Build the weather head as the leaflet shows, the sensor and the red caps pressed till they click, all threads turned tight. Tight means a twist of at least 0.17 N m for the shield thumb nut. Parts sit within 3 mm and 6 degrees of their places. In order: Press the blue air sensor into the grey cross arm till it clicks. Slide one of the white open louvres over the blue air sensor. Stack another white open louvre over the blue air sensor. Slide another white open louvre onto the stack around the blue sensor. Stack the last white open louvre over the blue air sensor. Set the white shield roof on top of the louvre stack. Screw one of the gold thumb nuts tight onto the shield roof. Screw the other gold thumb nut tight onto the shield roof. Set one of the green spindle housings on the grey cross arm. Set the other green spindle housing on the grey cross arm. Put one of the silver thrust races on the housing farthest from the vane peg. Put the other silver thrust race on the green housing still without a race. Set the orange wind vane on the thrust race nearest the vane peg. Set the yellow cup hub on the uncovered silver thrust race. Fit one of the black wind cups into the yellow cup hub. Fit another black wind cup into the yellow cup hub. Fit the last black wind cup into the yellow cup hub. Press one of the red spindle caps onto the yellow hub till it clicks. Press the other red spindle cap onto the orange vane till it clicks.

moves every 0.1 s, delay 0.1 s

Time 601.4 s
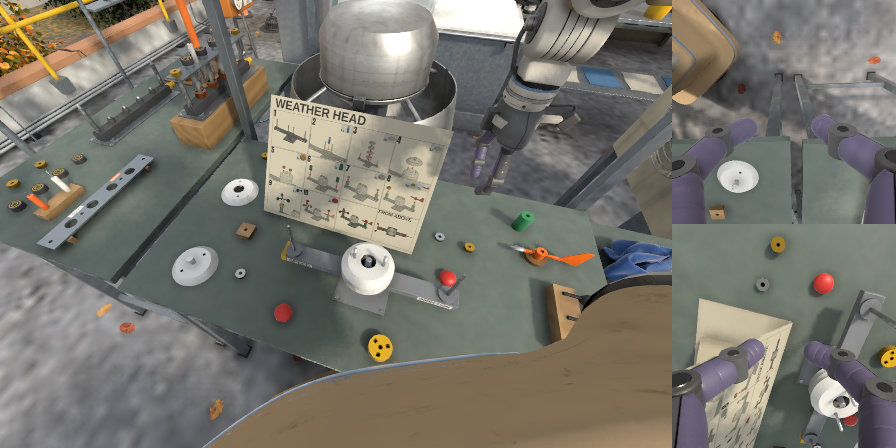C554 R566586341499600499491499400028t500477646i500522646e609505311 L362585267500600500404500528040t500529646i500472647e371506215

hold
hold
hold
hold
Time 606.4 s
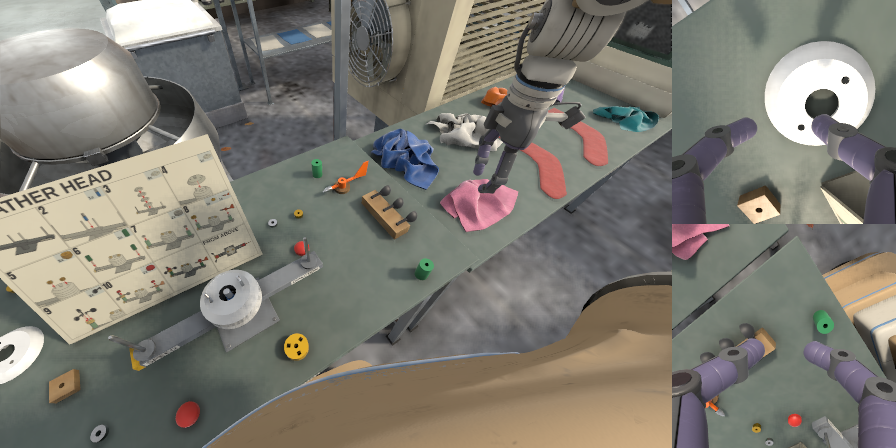C554 R567585342500600500491500400028t500477646i500522646e609505311 L339634264500600500486500599040t500529646i500472647e368537226

L500518503
L500520502
L501516501
L501511500
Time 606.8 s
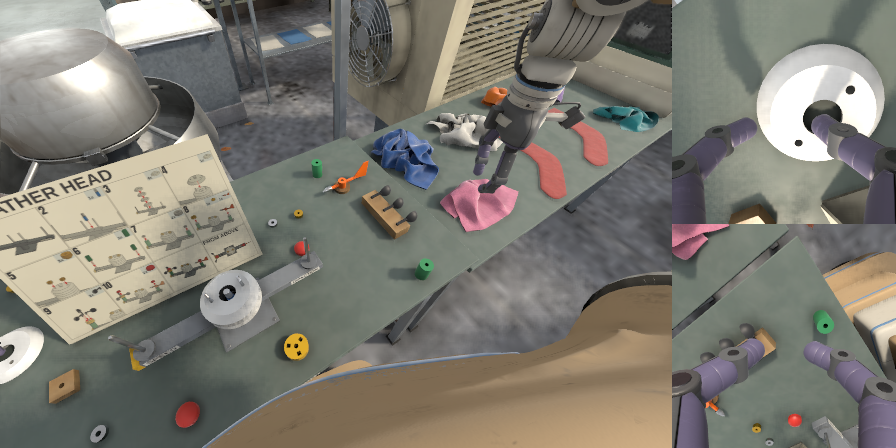C554 R567586342500600500491500400028t500477646i500522646e609505311 L338641265500600499486501599040t500529646i500472647e369541229

L501508499
hold
hold
hold
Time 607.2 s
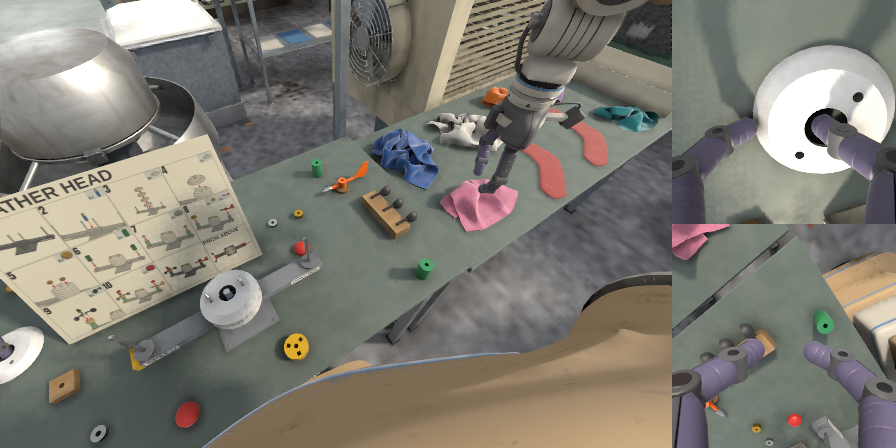C554 R567585342500600500491500400028t500477646i500522646e609505311 L338644266500600500486500599040t500529646i500472646e370544231

hold
Lt500489500i500512500
hold
Lt500488500i500512500
Lt500499499i500503498
Lt500495497i500511495
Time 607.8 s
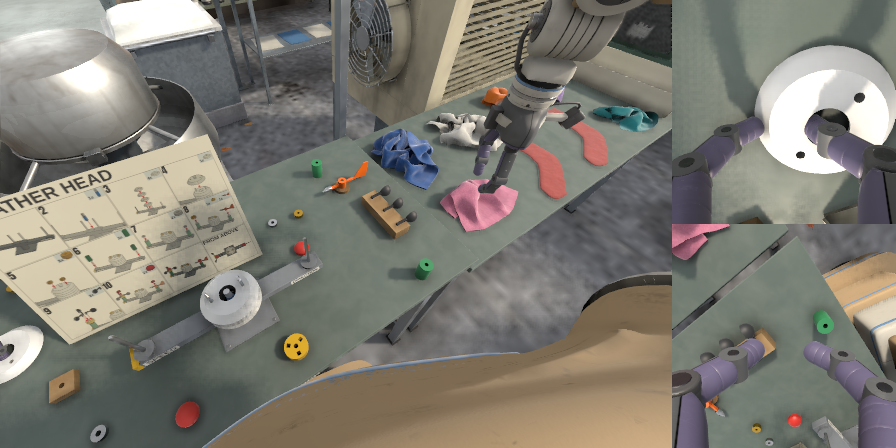C554 R567586342500600500491500400028t500477646i500522646e609505311 L338644266500600500486500599027t500521647i500478648e370544231

Lt500490495i500518492
L501498499t500488495i500518493
L501495499t500489496i500515495
L501488499t500490497
